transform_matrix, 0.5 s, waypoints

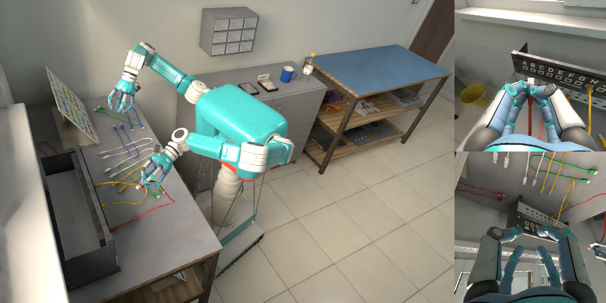R 482 -300 322, 54 19 -82, 30 86 40, 36, tips 0 -25 123, 25 0 123, 0 24 123, -24 0 124. L 613 73 276, 91 12 -40, 37 -67 64, 3, tips 0 1 119, 6 0 123, 0 -15 122, -16 0 122. Base. Camera 1057 761 1164, -60 -46 -66, -70 70 14
right matrix: -0.784 0.302 0.542 0.482 0.466 0.863 0.193 -0.300 -0.410 0.404 -0.818 0.322; gripper: 0.036; thumb: 0.000 -0.025 0.123; index: 0.025 0.000 0.123; middle: 0.000 0.024 0.123; ring: -0.024 0.000 0.124
left matrix: 0.194 0.374 0.907 0.613 0.732 -0.671 0.120 0.073 0.653 0.640 -0.404 0.276; gripper: 0.003; thumb: 0.000 0.001 0.119; index: 0.006 0.000 0.123; middle: 0.000 -0.015 0.122; ring: -0.016 0.000 0.122
base: 0.000 0.000 0.000

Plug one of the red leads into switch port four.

right matrix: -0.782 0.306 0.543 0.482 0.470 0.862 0.191 -0.297 -0.410 0.404 -0.818 0.322; index: 0.024 0.000 0.123; middle: 0.000 0.025 0.123; ring: -0.024 0.000 0.123
left matrix: -0.005 0.235 0.972 0.604 0.710 -0.684 0.169 0.066 0.704 0.691 -0.163 0.423; gripper: 0.000; thumb: 0.000 -0.011 0.111; index: -0.021 0.000 0.101; middle: 0.000 0.009 0.106; ring: 0.010 0.000 0.105
